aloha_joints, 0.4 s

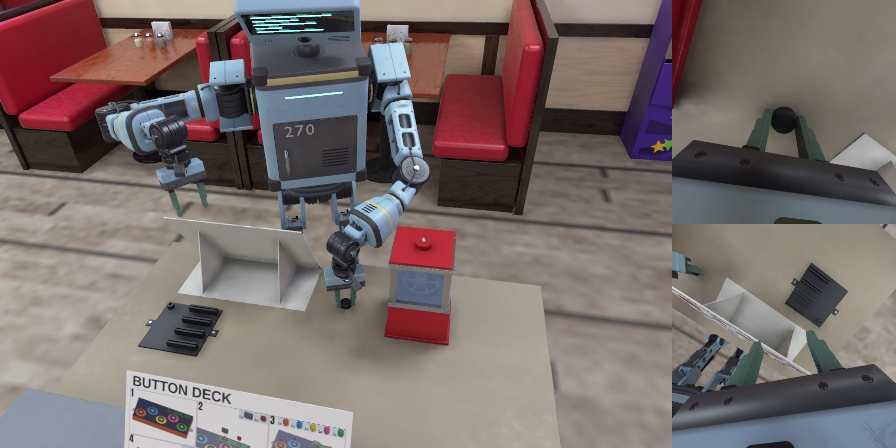R joints 92 80 -69 124 92 -91 19, 375 -372 348, 15 8 -99, 41 -91 -1, 60. L joints 67 5 -83 61 58 -76 58, 474 16 16, 0 0 -100, -1 -100 0, 33. Torso joints 500. Base. Camera 1537 -127 1074, -81 10 -58, 15 99 -5
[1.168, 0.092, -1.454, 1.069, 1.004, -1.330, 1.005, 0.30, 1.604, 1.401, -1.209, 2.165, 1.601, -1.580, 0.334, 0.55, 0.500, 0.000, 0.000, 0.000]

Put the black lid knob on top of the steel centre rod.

[1.191, 0.117, -1.437, 1.143, 1.013, -1.382, 1.033, 0.21, 1.604, 1.401, -1.209, 2.165, 1.601, -1.580, 0.334, 0.55, 0.500, 0.000, 0.000, 0.000]
